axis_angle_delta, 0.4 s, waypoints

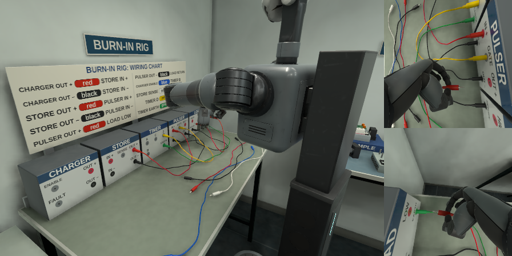R 626 -329 99, 28 43 -86, -13 -87 -48, 0, tips 18 34 107, 25 56 108, 6 45 63, -14 43 57. L 562 -139 105, 50 -40 -76, 53 -55 64, 0, tips 16 -31 107, 24 -52 109, 6 -45 63, -14 -43 56. Base. Camera -243 677 495, 69 -64 -33, -68 -73 0

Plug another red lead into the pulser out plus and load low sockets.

right position: 0.5 0.1 -0.3; gripper: 0.0; thumb: 0.2 0.7 -0.3; index: 0.0 -0.7 -0.4; middle: 0.0 0.0 0.0; ring: 0.0 0.0 0.0
left position: 1.4 0.0 -0.9; rotation: -0.76 -0.27 -0.59 0.9; gripper: 0.0; thumb: 0.4 -1.0 -0.4; index: -0.1 1.2 -0.9; middle: 0.0 0.0 0.1; ring: 0.0 0.1 0.0
base: 0.0 0.0 0.0
